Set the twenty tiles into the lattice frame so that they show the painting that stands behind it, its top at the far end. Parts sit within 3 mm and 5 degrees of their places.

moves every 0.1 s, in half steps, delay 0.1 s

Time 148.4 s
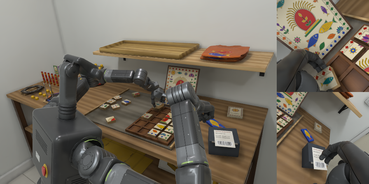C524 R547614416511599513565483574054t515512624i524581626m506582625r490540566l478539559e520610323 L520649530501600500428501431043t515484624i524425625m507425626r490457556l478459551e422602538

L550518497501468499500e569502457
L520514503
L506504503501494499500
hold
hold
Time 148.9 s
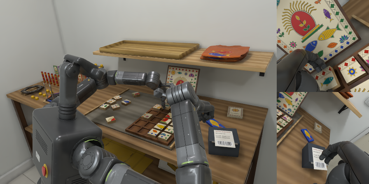C524 R546614416511599513565483574054t515512624i524581626m506582625r490540566l478539559e520610323 L530651530501600501442502418043t515484624i524425625m507425626r490457556l478459551e437602529

hold
hold
hold
L496498501
hold
L496498501
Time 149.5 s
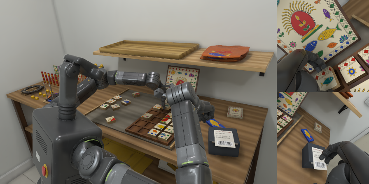C524 R547614416511599513565483574054t515512624i524581626m506582625r490540566l478539559e520610323 L530652530501600502442502418043t515484624i524425625m507425626r490457556l478459551e437602529

hold
hold
L496508501
L496520501500498500500
L496524501
L497516500t501491499i499504500m499504499
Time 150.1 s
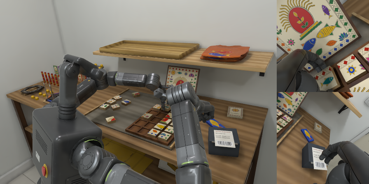C524 R546614416511599513565483574054t515512624i524581626m506582625r490540566l478539559e520610323 L530655531501600502443502418043t515484624i524425625m507425626r490457556l478459551e437603529

L497508500t500497500i500501500m500502500
L497504500t500501500i500499500m500499500
Lt500501500
L499502501t500502500i500498500m500498500
Lt500502500i500498500m500497500
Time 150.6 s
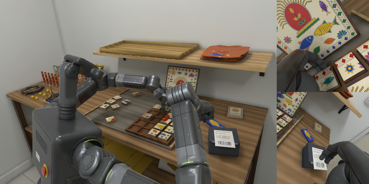C524 R547614416511599513565483574054t515512624i524581626m506582625r490540566l478539559e520610323 L530657530501600502443502418047t516485624i524424626m507423626r490457556l478459551e437604530

L497496500t500504500i500495500m500495500r500501501l500501501
L497480500t500502500r500501502l501502503
L492464500500498500500r500502506l501502505
L466456510500488500500r500501504
L433458519500476500500r500503504
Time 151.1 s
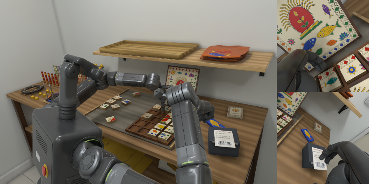C524 R547614416511599513565483574054t515512624i524581626m506582625r490540566l478539559e520610323 L529653531501600502444502417055t515488624i524419626m507418626r490459560l479461555e437603529

L403472531500466500500r500502503l500500502e440472529
L386488533499460501500r500501503
L377498536499456501500l500500502
L376498537499456501500r500500502l500500502
L377498536499456501500r500500502e423500529
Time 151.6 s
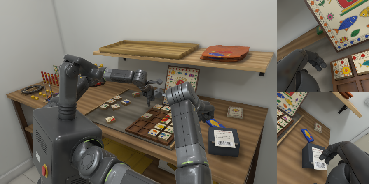C524 R546614416511599513565483574054t515512624i524581626m506582625r490540566l478539559e520610323 L504648538501600502473502404055t515488624i524419626m507418626r491461564l478461558e422598537

L376498537499454501500e421500525
L376500537499454501500r499499501e420500520
L376500537499456501500e416498516
Re500500500 L374500536499456501500e415488509
L377500536499456501500l501500501e414474499
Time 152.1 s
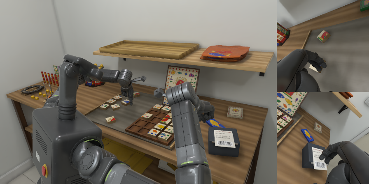C524 R546614416511599513565483574054t515512624i524581626m506582625r490540566l478539559e520610323 L474648547501600501510501401055t515488624i524419626m507418626r490460566l478461559e401598543

L384504535499458501500e421486498
L399510530499462501500e429506501
L430522519499474501500
L463526510499486501500
L487520504
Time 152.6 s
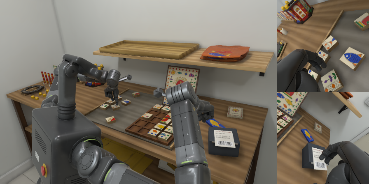C524 R546614416511599513565483574054t515512624i524581626m506582625r490540566l478539559e520610323 L450652554501600500539500408055t515488624i524419626m507418626r490460566l479461560e383598543

hold
hold
hold
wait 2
L503482497500506500500
L514470495500516500500
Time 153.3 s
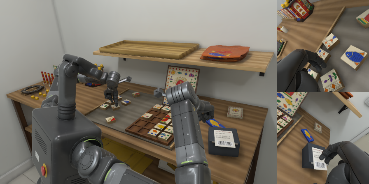C524 R546614416511599513565483574054t515512624i524581626m506582625r490540566l478539559e520610323 L449653555500600500540500409055t515488624i524419626m507418626r490460566l479461560e382599543

L541470486503538500500
L566482479503562500500
L584490473503580500500e518492499
L591496472504588499500e516494499
L593498470504590499500e514498500
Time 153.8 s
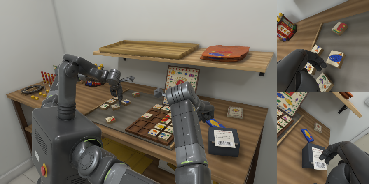C524 R546614416511599513565483574054t515512624i524581626m506582625r490540566l478539559e520610323 L461649551499600501502501400055t515488624i524419626m507418626r490460566l479461560e385597543

L593498470503592497500e513504502
L593496470503592497500
L591496472503592494500
L593498470503592494500
L594498472500592494500e537516504
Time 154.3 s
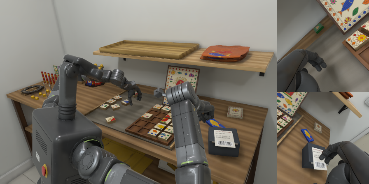C524 R546614416511599513565483574054t515512624i524581626m506582625r490540566l478539559e520610323 L485649544502600504431504428055t515488624i524419626m507418626r490460566l479461560e389598543

L593498473500590494500e551516501
L591498474500588494500e561524500
L587498476500584494500
L584496476499582493500e591556494
L586498477497582494500e608564483
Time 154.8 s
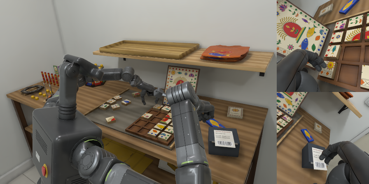C524 R546614416511599513565483574054t515512624i524581626m506582625r490540566l478539559e520610323 L508648537506600501400506496055t515488624i524419626m507418626r490460566l479461560e403603544

L583502477499580496500e623554467
L569504479499568496500e614536458
L547506483499548496500
L521504494500526497500
hold
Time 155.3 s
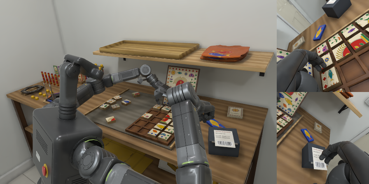C524 R547614416511599513565483574054t515512624i524581626m506582625r490540566l478539559e520610323 L527649531508600494416510553055t515488624i524419626m507418626r490460566l479461560e429614536

hold
L497498500
hold
hold
L501510499499500499500
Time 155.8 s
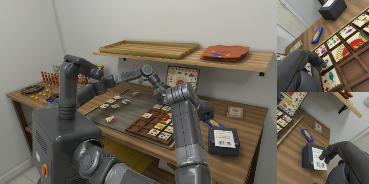C524 R546614416511599513565483574054t515512624i524581626m506582625r490540566l478539559e520610323 L528650531508600494419510557055t515488624i524419626m507418626r490460566l479461560e432615535

L504518499
L506520495
L506510495
L504504493
L504502496
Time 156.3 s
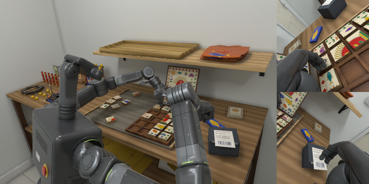C524 R547614416511599513565483574054t515512624i524581626m506582625r490540566l478539559e520610323 L530653530508599493419511557055t515488624i524419626m507418626r490460566l479461560e433617534

L504504496t499499500
L503500497
L499492499
L494482500501498499500
L484472504501492499500
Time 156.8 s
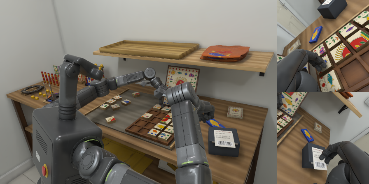C524 R547614416511599513565483574054t515512624i524581626m506582625r490540566l478539559e520610323 L531654529508599494419511557054t515488624i524419626m507418626r490460566l479461560e434617534

L473468509500480500500
L450476517500456503500e423470537
L429486521500436503500e393460544
L413494524501424501500e381450538
L407496524499420501500
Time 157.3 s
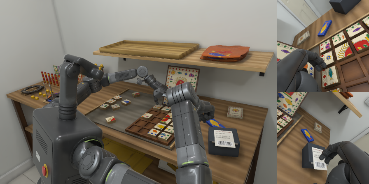C524 R547614416511599513565483574054t515512624i524581626m506582625r490540566l478539559e520610323 L523649532508600497406509533054t515488625i524419626m507418626r490460566l479461560e419611540

L406500523497416503500
L407498524497414503500
L406498526498412504500
L402498530498408504500
L402498530497408506500e460480499
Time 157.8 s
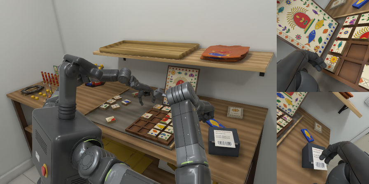C524 R546614416511599513565483574054t515512624i524581626m506582625r490540566l478539559e520610323 L500649539507600502407507463054t515488625i524419626m507418626r490460566l479461560e395601544

L403498531496408504500e475480494
L402498530496408504500
L400500531496408504500
L399496532496406504500
L400498531496408504500e489490497
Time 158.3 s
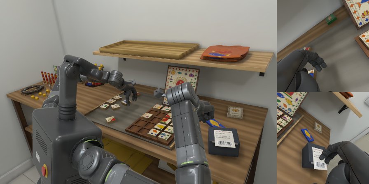C524 R547614416511599513565483574054t515512624i524581626m506582625r490540566l478539559e520610323 L475649547503600503462504408054t515488625i524419626m507418626r490460566l479461560e387598543

L400500528496410504500
L407504527496416501500
L429516521496434501500e489494497
L456528511497458503500e500492497
L480524505498480504500
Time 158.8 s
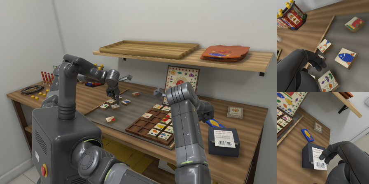C524 R546614416511599513565483574054t515512624i524581626m506582625r490540566l478539559e520610323 L452651554502600501532500405054t515488625i524419626m507418626r490460566l479461560e382598543

hold
L497502500
hold
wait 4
L500498497
hold
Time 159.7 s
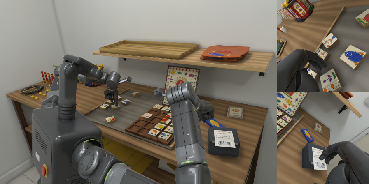C524 R546614416511599513565483574054t515512624i524581626m506582625r490540566l478539559e520610323 L450654555500600500540500408054t515488625i524419626m507418626r490460566l479461560e382597543

hold
hold
L497506500
L497516500
L497522500500498500500
L499522499t500497500i500503500m500504500
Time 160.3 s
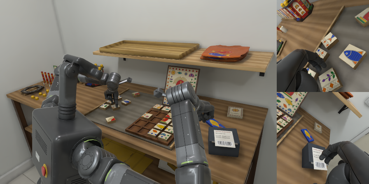C524 R546614416511599513565483574054t515512624i524581626m506582625r490540566l478539559e520610323 L450656554500600500540500408054t515488625i524419626m507418626r490460566l479461560e383598543

L499516499t500495500i500505500m500506500
L499508499
Lt500496500i500505500m500506500
L499500499t500501500i500506500m500501500
Lt500498500i500501500m500502499
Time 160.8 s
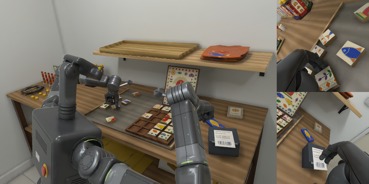C524 R546614416511599513565483574054t515512624i524581626m506582625r490540566l478539559e520610323 L450659554500600500541500409046t515484625i524423626m507423626r490460566l479461560e383599544

L499496499t501493499i499502499m499503498r500500499l500500499
L497480500t501487498i499503499m499505498r500500497l500500497
L501460499500504500500t501487498i499505499m500506499l501500497
L516444491501522499500i500506499r500500497
L535444481501546499500m500507498r500500497l501499497e493476493
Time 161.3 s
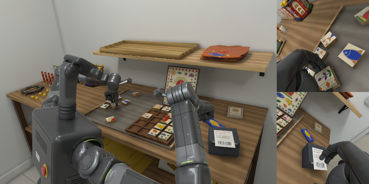C524 R546614416511599513565483574054t515512624i524581626m506582625r490540566l478539559e520610323 L450655554500600500539500408044t515483624i524424625m506424625r490460564l479461557e383598543

L555462473500570500500m500507498e495480494
L566482468500586500500r500500497e497494497
L573496464501596499500r500499497l500500498e494504500
L573498464501598499500
L573498464501596499500r500499497l500500498
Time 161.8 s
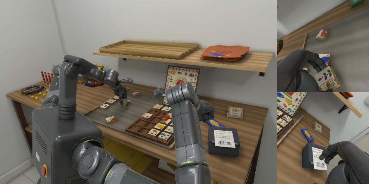C524 R546614416511599513565483574054t515512624i524581626m506582625r490540566l478539559e520610323 L466648547500600500473500404043t515483624i524425625m507425625r490460559l479460554e382595542

L573498464500596497500
L573498464500596497500e510514505
L572498465500596497500t500488498r500499499l500499499e518512505
L572498465500596497500e531508504
L573498464500596497500
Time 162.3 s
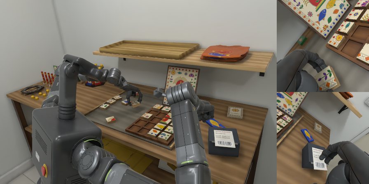C524 R546614416511599513565483574054t515512624i524581626m506582625r490540566l478539559e520610323 L484648538500600501410501456043t515483624i524425625m507425625r490459557l478459552e384598543

L575498465499596496500r500499499l500499499
L575498465497594497500
L570500467499590499500
L565502469499586499500
L546512476500564497500
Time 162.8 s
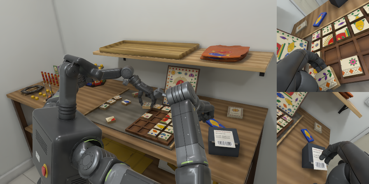C524 R546614416511599513565483574054t515512624i524581626m506582625r490540566l478539559e520610323 L503648529501600499406501534043t515483624i524425625m507425625r490458556l478458551e401604544

L529518484500540497500e551520490
L510514493500520497500
L501504499
hold
hold
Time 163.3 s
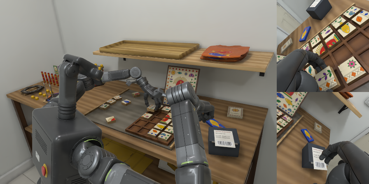C524 R546614416511599513565483574054t515512624i524581626m506582625r490540566l478539559e520610323 L509651526502600498418503558043t515483624i524425625m507425625r490458556l478458551e412609543

hold
hold
hold
L496496501
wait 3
L497510500
L496522498500502500500
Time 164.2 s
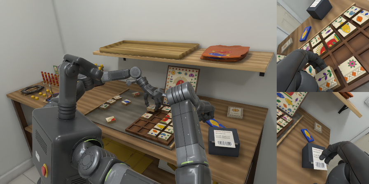C524 R546614416511599513565483574054t515512624i524581626m506582625r490540566l478539559e520610323 L509651527502600499418503557043t515483624i524425625m507425625r490458556l478458551e412609543

L496526498
L499518499t500491499i499504500m500504500
L499510499t500497500i500501500m500502500
L497506500t500501500i500499500m500499500
Lt500501500i500499500
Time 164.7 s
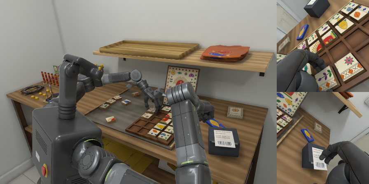C524 R547614416511599513565483574054t515512624i524581626m506582625r490540566l478539559e520610323 L509656526502600499419503558044t515484624i524424625m507424626r490458556l478458551e412611543

L497502500t500502500i500498500m500498500
Lt500502500i500498500m500498500
L497496500t500504500i500496500m500497500
L497478500t500502500i500497500m500496500r500501502l500501502
L491458503r500501504l500501503
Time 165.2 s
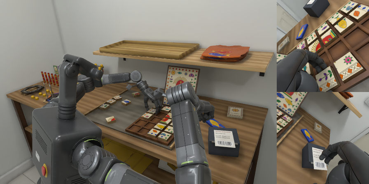C524 R546614416511599513565483574054t515512624i524581626m506582625r490540566l478539559e520610323 L508657526502600499419503558050t515487624i524421625m507421626r490458556l478458551e412612543

L457454516500498500500r500503505l501502506e463480507
L417460532r500501506l500501504e423482515
L383476545501496501500
L370488549501496501500r500499503l500500502
L366498550500494503500r500500502
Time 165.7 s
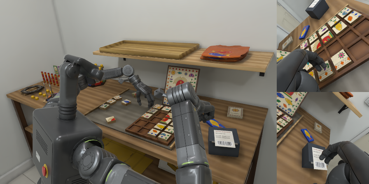C524 R547614416511599513565483574054t515512624i524581626m506582625r490540566l478539559e520610323 L495648532502600499418502557054t515488624i524419625m507419626r490460563l478460556e398608545

L366500550r500500502e376516494
L366500550500496503500l501500501e384514485
L367498548500496503500e392516478
L366498550500494503500l500500501e393520471
L367498551501494501500l500501501e402522466
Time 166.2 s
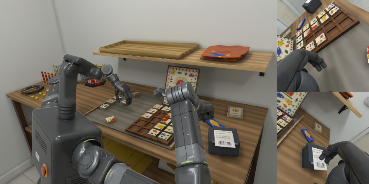C524 R546614416511599513565483574054t515512624i524581626m506582625r490540566l478539559e520610323 L461648544501600500415501553054t515488624i524419625m507419626r490460566l479460558e368613543

L374502547e413522464
L384506543500496503500
L420520529
L457528516
L486522505
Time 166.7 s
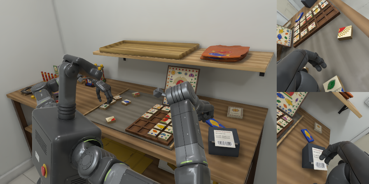C524 R546614416511599513565483574054t515512624i524581626m506582625r490540566l478539559e520610323 L432650555500600500413500550054t515488624i524419625m507419626r490460566l479461559e347618535

L496508501
hold
hold
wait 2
L502496496
hold
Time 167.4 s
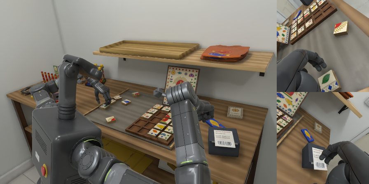C524 R546614416511599513565483574054t515512624i524581626m506582625r490540566l478539559e520610323 L430653556499600500413500550054t515488624i524419625m507419626r490460566l479461559e346618534

hold
hold
L500512503
L500524506501498499500
L498528504
L497522500t500497500i500503500m499503500
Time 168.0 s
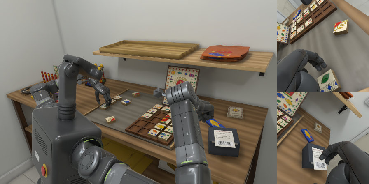C524 R546614416511599513565483574054t515512624i524581626m506582625r490540566l478539559e520610323 L431656557500600500413500549054t515488624i524419625m507419626r490460566l479461559e346619534

L499514499t500495500i500505500m499505500
L499508499m500505500
Lt500495500i500505500m500506500
L499500499t500501500i499500500m500506500
Lt501497500i499502500m500502499
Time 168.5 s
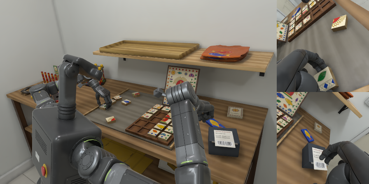C524 R546614416511599513565483574054t515512624i524581626m506582625r490540566l478539559e520610323 L431659557500600500413500549045t515484624i524424625m506424626r490460566l479461559e345619533

L499496499t501492499i499503499m500502498r500500498l500500499
L499480499t501486498i500506499m500504498r500500497l501500497
L502462496500498500500t501488498i500505499
L516446476500488500500t501488498i500506499m500506499r500500497l501499497
L537442454500476500500r500500497l501499498
L560458427500462500500l500500498
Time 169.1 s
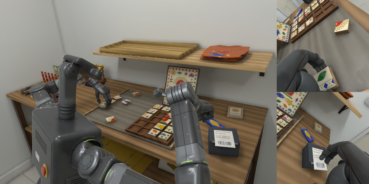C524 R546614416511599513565483574054t515512624i524581626m506582625r490540566l478539559e520610323 L432654556500600500411500546044t515483624i524424625m506424625r490460562l479461556e346619534

L575482407500452497500r500500497l500500498
L581496399500446497500
L581498399499446499500r499499497l500499498e539482524
L584496399499444499500e564470533
L585496398500444497500e589464539
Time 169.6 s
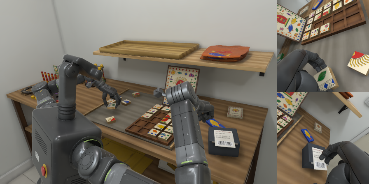C524 R546614416511599513565483574054t515512624i524581626m506582625r490540566l478539559e520610323 L450649534500600501400500508044t515483624i524425625m507424625r490460559l479460553e350617536

L584498396500444497500r500499499l500499499e621454540
L584498396500444497500e652448536
L584496399500442497500e681438519
L584498399497442497500r500499499l500499499e695436497
L582498401499444496500
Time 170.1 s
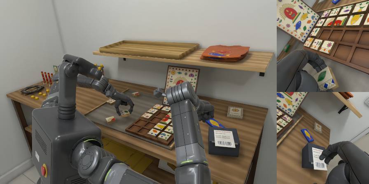C524 R546614416511599513565483574054t515512624i524581626m506582625r490540566l478539559e520610323 L471649509501600502408501461044t515483624i524425625m507424625r490458557l478459552e383604545

L582498401500446497500
L578498405501448499500
L569504410500452500500e660470410
L549512435499466499500
L529516461500478497500
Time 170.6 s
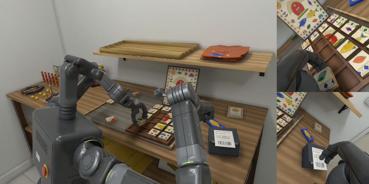C524 R547614415511599513565483574054t515512624i524581626m506582625r490540566l478539559e520610323 L492649485501600502435502424044t515483624i524425625m507424625r490458556l478458551e431593530

L510514485
L503504494
hold
hold
L497498500
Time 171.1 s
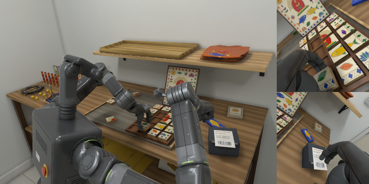C524 R546614416511599513565483574054t515512624i524581626m506582625r490540566l478539559e520610323 L496652480502600502443503418044t515483624i524425625m507424625r490458556l478458551e439593524

hold
hold
L494500503
hold
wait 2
L497508500499498501500
